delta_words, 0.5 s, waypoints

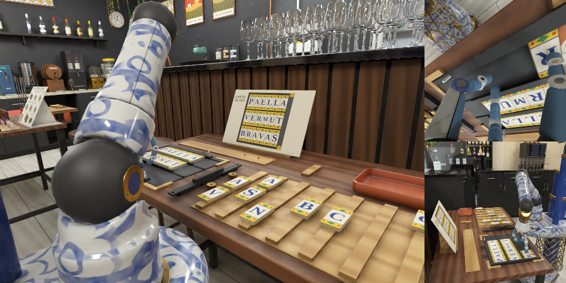R -237 272 817, 11 99 -9, 25 6 97, 69, tips 0 -15 147, 84 49 140, -14 8 147. Base. Camera 291, -1 25 97, 100 4 0

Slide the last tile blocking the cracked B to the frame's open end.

R right 34 down 4 near 33 tipaway 0 close 15i494495502m501500499 B500500500
